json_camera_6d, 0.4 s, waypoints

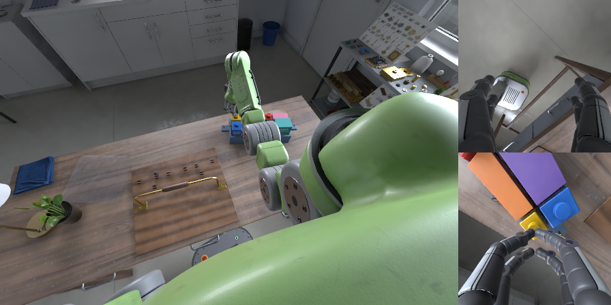R 21 -205 861, -4 47 88, -56 72 -41, 0, tips 19 -6 147, 18 7 148, -18 9 146, -18 -8 146. L -533 621 400, 0 50 87, -84 -48 27, 126, tips 18 74 147, 18 -74 147, -18 -74 147, -18 74 147. Base. Head -30 60. Camera 782, 0 -50 -87
{"right": {"position": [0.021, -0.205, 0.861], "rotation": [0.828, 0.510, -0.232, -0.559, 0.721, -0.410], "gripper": 0.000, "thumb": [0.019, -0.006, 0.147], "index": [0.018, 0.007, 0.148], "middle": [-0.018, 0.009, 0.146], "ring": [-0.018, -0.008, 0.146]}, "left": {"position": [-0.533, 0.621, 0.400], "rotation": [-0.549, 0.724, -0.418, -0.836, -0.476, 0.273], "gripper": 0.126, "thumb": [0.018, 0.074, 0.147], "index": [0.018, -0.074, 0.147], "middle": [-0.018, -0.074, 0.147], "ring": [-0.018, 0.074, 0.147]}, "base": [0.000, 0.000, 0.000], "head": [-0.523, 1.047]}

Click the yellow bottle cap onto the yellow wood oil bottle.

{"right": {"position": [0.021, -0.201, 0.868], "rotation": [0.828, 0.510, -0.232, -0.559, 0.721, -0.410], "gripper": 0.000, "thumb": [0.019, 0.002, 0.144], "index": [0.018, -0.005, 0.142], "middle": [-0.018, -0.002, 0.143], "ring": [-0.018, 0.002, 0.143]}, "left": {"position": [-0.533, 0.621, 0.400], "rotation": [-0.549, 0.724, -0.418, -0.836, -0.476, 0.274], "gripper": 0.126, "thumb": [0.018, 0.074, 0.147], "index": [0.018, -0.074, 0.147], "middle": [-0.018, -0.074, 0.147], "ring": [-0.018, 0.074, 0.147]}, "base": [0.000, 0.000, 0.000], "head": [-0.523, 1.046]}
